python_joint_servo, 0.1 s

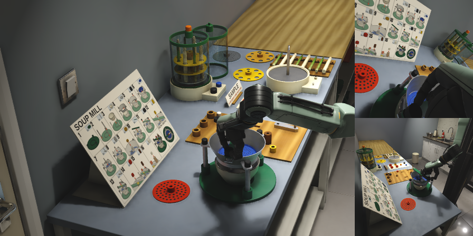R joints -42 11 103 -39 -104 67, 522 231 168, 2 -2 -100, 78 -63 3, 14, tips 23 33 129, 23 78 131, 8 55 76, -14 52 67. Torso joints 826. Base. Camera -66 1457 1059, 46 -74 -49, -87 -50 -6
arm.servo_j([-0.732, 0.198, 1.797, -0.685, -1.807, 1.177])
arm.gripper.move(0.014)
arm.move_thumb(0.023, 0.033, 0.129)
arm.move_index(0.023, 0.078, 0.131)
arm.move_middle(0.008, 0.055, 0.076)
arm.move_ring(-0.014, 0.052, 0.067)
torso.move(0.826)
base.move(0.000, 0.000, 0.000)

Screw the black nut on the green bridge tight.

arm.servo_j([-0.685, 0.120, 1.900, -0.573, -1.637, 0.903])
arm.gripper.move(0.018)
arm.move_thumb(0.023, 0.031, 0.129)
arm.move_index(0.023, 0.080, 0.131)
